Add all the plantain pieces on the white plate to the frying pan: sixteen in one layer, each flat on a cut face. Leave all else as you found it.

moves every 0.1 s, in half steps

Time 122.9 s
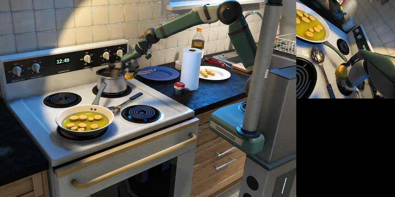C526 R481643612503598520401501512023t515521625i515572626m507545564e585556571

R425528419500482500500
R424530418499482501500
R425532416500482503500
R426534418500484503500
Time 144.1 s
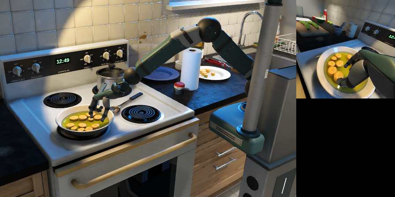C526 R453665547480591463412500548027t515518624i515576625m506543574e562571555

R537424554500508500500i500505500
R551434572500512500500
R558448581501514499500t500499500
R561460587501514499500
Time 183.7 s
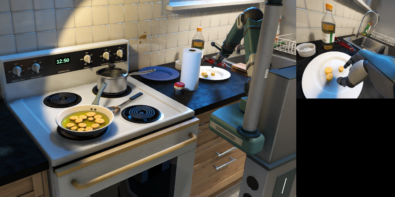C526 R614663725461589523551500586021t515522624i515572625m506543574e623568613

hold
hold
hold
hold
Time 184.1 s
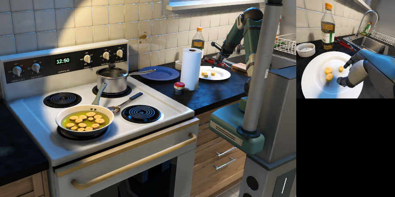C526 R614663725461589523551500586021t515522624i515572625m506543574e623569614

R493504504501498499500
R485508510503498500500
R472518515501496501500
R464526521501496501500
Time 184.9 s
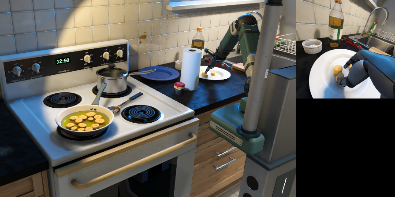C526 R605675731459588523548500588021t515522624i515572625m506543574e620577621

R499540501
R500532500
R500520500
R501514499
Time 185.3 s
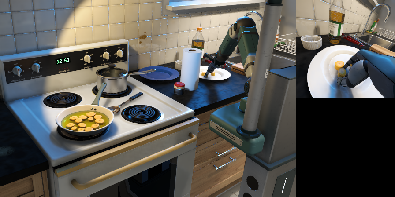C526 R605681731459588523548499588021t515522624i515572625m507543574e619581624

hold
R500502500
Rt500505500i500495500
hold
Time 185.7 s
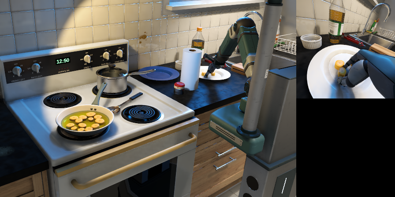C526 R605682731459588523548499588018t515524624i515570626m507543574e619581625

Ri500495500
Rt500504500i500494500
Rt500504500i500494500
Rt500502499i500497499
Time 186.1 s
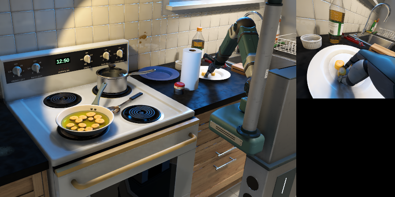C526 R605682731459588523548499588013t515526625i515566626m507543574e619581625

Rt501506498i501494498m500500498
Rm500500497
Rt501508498i501493498m500500497
Rm500500497
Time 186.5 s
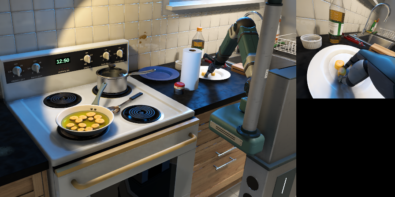C526 R605682731459588523548499588012t515527624i515565625m507544571e619581625

Rt500507499m500500497
Rm500500497
hold
R500498500m500500497
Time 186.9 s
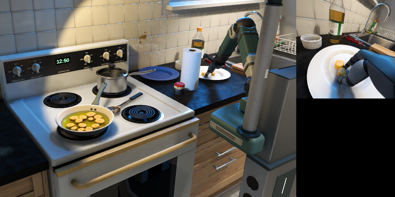C526 R605682731459588523548499588013t515527624i515565625m507544568e619581625

R500488500
R501472499
R500452492m500501498
R497434483
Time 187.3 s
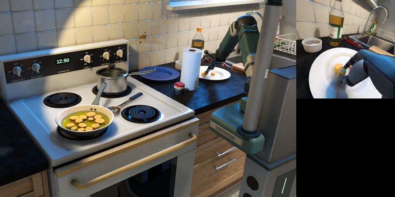C526 R605675730459588523548499588013t515527624i515565625m507544565e620578622

R496416469
R500406456
R504402449
R505400445
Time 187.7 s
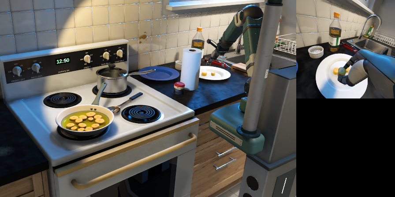C526 R605655721459588523548499588013t515527624i515565625m507545564e620565610

R504402443
R504402443
R504402440
R502404439
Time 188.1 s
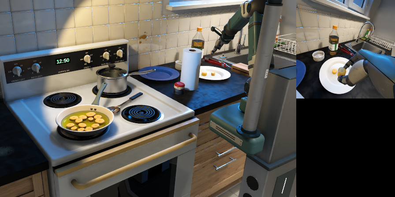C526 R606634708459588523548499588013t515527624i515565625m507545564e621554592

R501406438
R499406436
R495406435499498499500
R492410432
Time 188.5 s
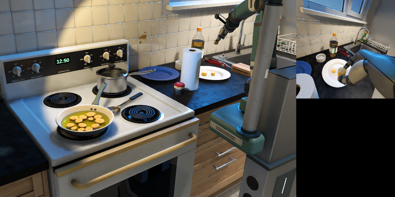C526 R606615695459588523547499588013t515527624i515565625m507545564e622547573

R486412430499496499500
R479414429500494500500
R463424425499490501500
R448440424497486500500
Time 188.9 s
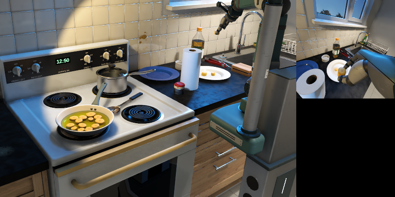C526 R601598679458588521543499591013t515527624i515565625m507545564e623546555

R430468429497482500500
R413498438499478501500
R402524450500474500500
R398542460500474500500
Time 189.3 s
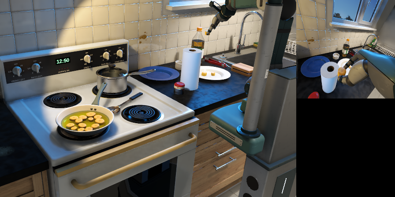C526 R584599667455588514527499596013t515527624i515565625m507545564e626546546

R397554467499474501500
R399560471499476501500
R400562472499476501500
R403564472499476501500
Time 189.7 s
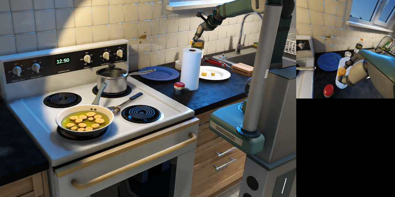C526 R564611661454588506511499599013t515527624i515565625m507545564e626546550

R401564471500476500500
R401562468500476500500
R401558462499478501500
R402554452499478501500
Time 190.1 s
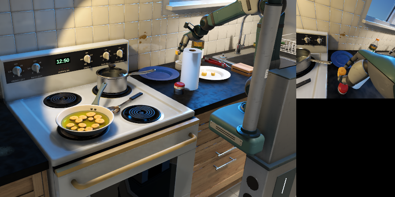C526 R545623653454589497494500600013t515527624i515565625m507545564e622546558

R403546445499476501500
R404536438500474500500
R404528433501474501500
R405522425500474503500
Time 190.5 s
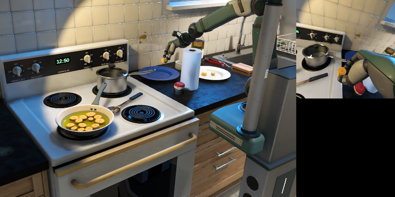C526 R526630641455589490476499597013t515527624i515565625m507545564e616546563

R410516421499476501500
R409512418499474501500
R411510417499474501500
R411510417499476501500
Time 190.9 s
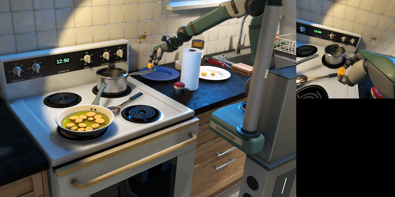C526 R509633624458589481460500591013t515527624i515565625m507545564e611547564

R411512420499476501500
R410516421500476500500
R407522421500478500500
R407524424499480501500
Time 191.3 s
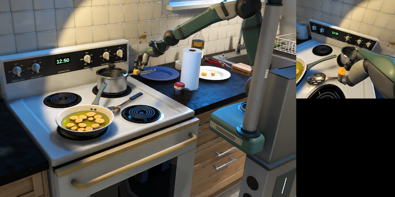C526 R491636609461589475445500584013t515527624i515565625m507545564e601549566

R407528427499480501500
R406530428499480501500
R406532431499482501500
R406534434499484501500
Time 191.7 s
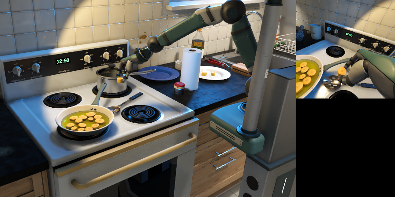C526 R472642595465589470435501576013t515527624i515565625m507545564e587555567

R406534434500484503500
R407536432500484503500
R408536431499486501500
R408536431500486500500
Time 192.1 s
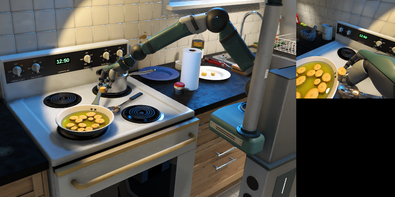C526 R453649581469589466427501569013t515527624i515565625m507545564e572564566

R410536432500486500500
R411534431500488503500
R418532435500488503500
R429530439499490501500
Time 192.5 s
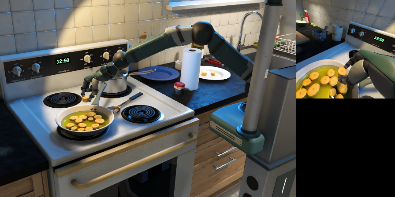C526 R435656568472589464421500561013t515527624i515565625m507545564e558577563

R443528450499492501500
R455524461499494501500
R469516474500496503500
R482510484
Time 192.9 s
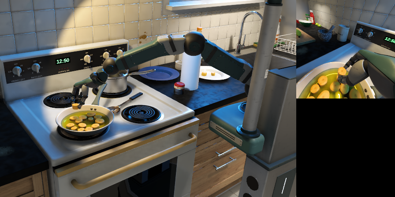C526 R427660560473589462419500558013t515527624i515565625m507545564e550587560

R494504492
R500502497500500500500
hold
hold
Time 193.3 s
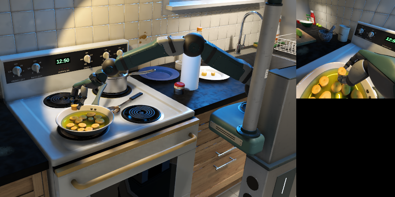C526 R427661560473588462419500558013t515527624i515565625m507545564e550588560

hold
R493504493500498500500
R485512486
R477526478500496500500
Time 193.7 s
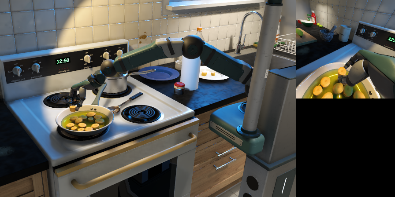C526 R424662558473588462418500557013t515527624i515565625m507545564e549590559

R474542473
R479550478499498501500
R488554489500498503500
R496546496
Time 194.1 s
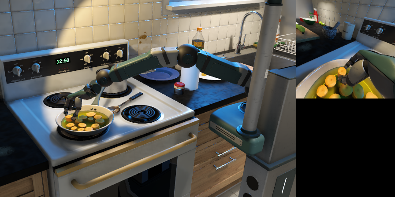C526 R421673554474588461417499556013t515527624i515565625m507545564e544599558

R499538499500500500500
R500526500
R501516501
Rt500504499i500496499m500500502
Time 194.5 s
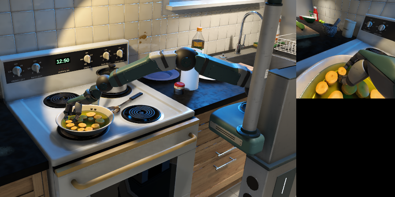C526 R421678554474588461417500556013t515527624i515565625m507545564e543603558

R501502501t500500499i500501500m500499505
Rt500497500i500505500m499499508
Rt500496500i500505500
Rm500500505
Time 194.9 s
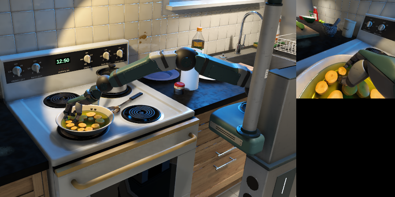C526 R421678554474588461417500556017t515524624i515569625m506543572e543603558

Ri500503500
Rm500500502
hold
hold
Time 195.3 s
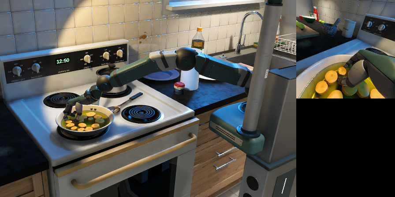C526 R421678554474588461417500556019t515523624i516570625m506543574e543603558

R500488500i499503501
R500472500
R504452504i499500500
R510436510t500495500i500504500
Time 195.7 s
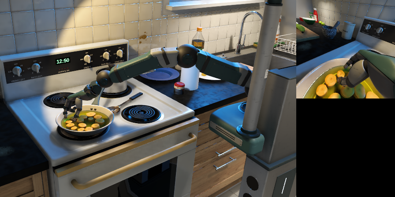C526 R421671554474588461417500556020t515522624i515572626m506543574e544600558

R525424529500504500500
R540420548500508500500
R552430565500510500500
R559442574500512500500
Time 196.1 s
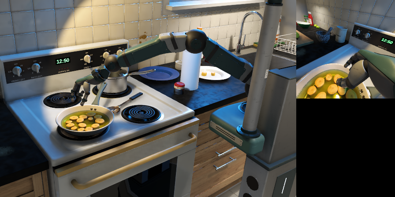C526 R430656565471588463421499561027t515518624i515576626m506543574e552585561

R562456580501512499500
R565462585501514499500
R568468588500514497500
R568472588500514497500
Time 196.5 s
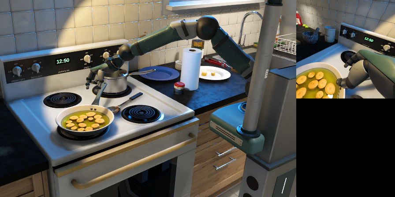C526 R444648583468588466427500568027t515518624i515576626m506543574e563572566

R568476588501514499500
R568478588501514499500
R568480588501516499500
R568480591501516499500
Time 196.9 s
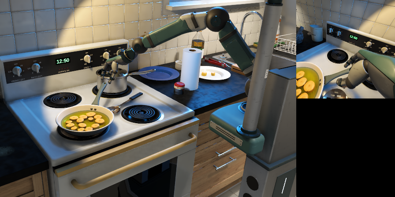C526 R458643601464589471435499576027t515518624i515576626m506543574e573564571

R568480591500516497500
R570482590501516496500
R570484590503516497500
R570486590501516499500
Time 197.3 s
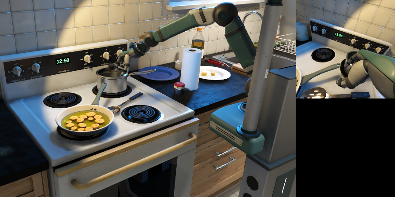C526 R472640620463590476445499583027t515518624i515576626m506543574e582559575

R570488592501518499500
R570490592501518496500
R570490592501518496500
R571492591503518497500
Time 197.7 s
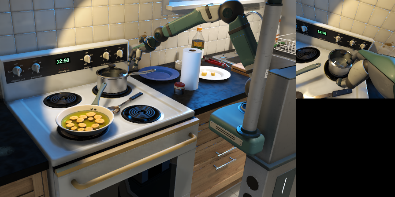C526 R486638639461590481456500590027t515518624i515576626m506543574e588557578

R573492592503518497500
R570494592501518496500
R568494594500518497500
R570496595501518499500
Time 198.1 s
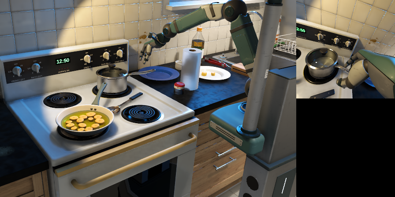C526 R501636658461591487468500595027t515518624i515576626m506543574e593556582

R570494595501518499500
R568492594501518496500
R567492595501516496500
R567490595503516497500
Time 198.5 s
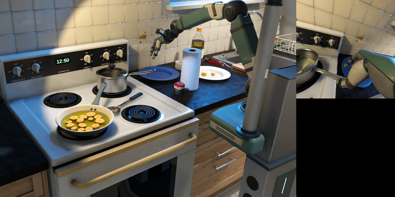C526 R514635678461592492480500598027t515518624i515576626m506543574e596557589

R564488595501516499500
R564484595500516497500
R563484597500516497500
R564484595501516499500
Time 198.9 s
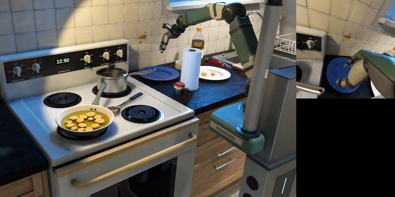C526 R527632698462593497492500600027t515518624i515576626m506543574e597561597

R566486594501514499500
R568488591501514499500
R574492588501514499500
R578496584501514499500
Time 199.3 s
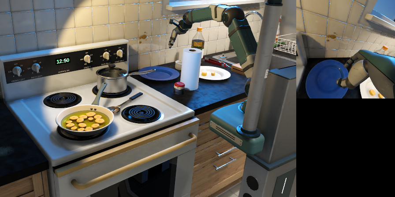C526 R542629717463593501503500600027t515518624i515576626m506543574e599567606

R585502576501516499500
R590510568501516499500
R597522555501516499500
R601532545499516499500
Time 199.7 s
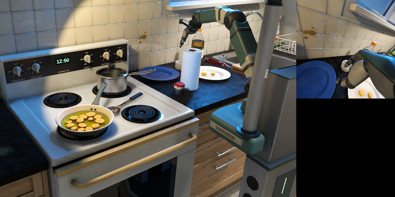C526 R561633730465593505514500599027t515518624i515576626m506543574e604572614

R603540533499516499500
R603544522501514499500
R601548512501514499500
R601552506500516500500
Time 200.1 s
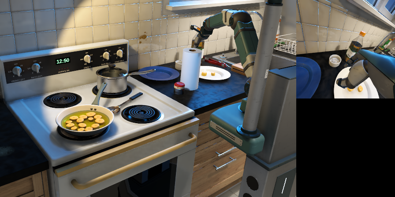C526 R582642734466594509525500597027t515518624i515576626m506543574e611573617

R601558504500516500500
R598558501500514500500
R592554498500514500500
R582550497500512500500
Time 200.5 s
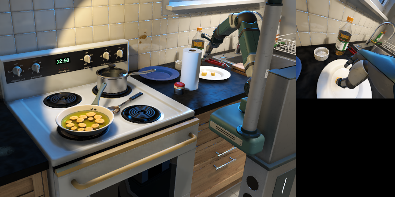C526 R601654734467593512535500594027t515518624i515576626m506543574e617573618

R566542499500510500500
R551534501500508500500
R535524503
R521516504500502500500
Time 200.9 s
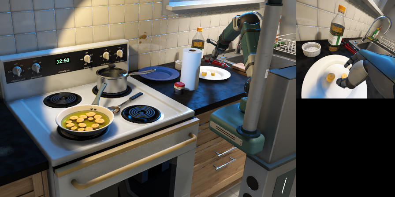C526 R610661735468594514540500592027t515518624i515576626m506543574e621575620

R511506502
R504500501500500500500
hold
hold
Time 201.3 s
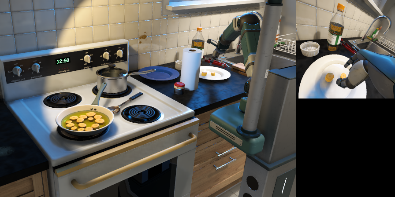C526 R611661735468594514540500592027t515518624i515576626m506543574e622575620

hold
R490506505500498500500
R479514511500494497500
R465532517498490496500
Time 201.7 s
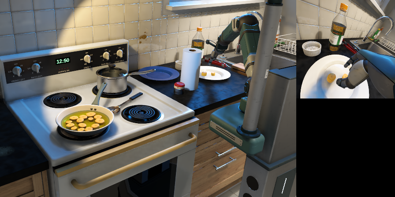C526 R608663736468594513537500593027t515518624i515576626m506543574e621577621

R461546518498490496500
R468558514500492497500
R482562508
R493554504500498500500
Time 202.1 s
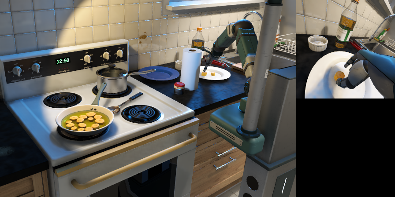C526 R603675739469595511533500594027t515518624i515576626m506543574e618585627

R499544501
R499530499
R500518497
R500508500
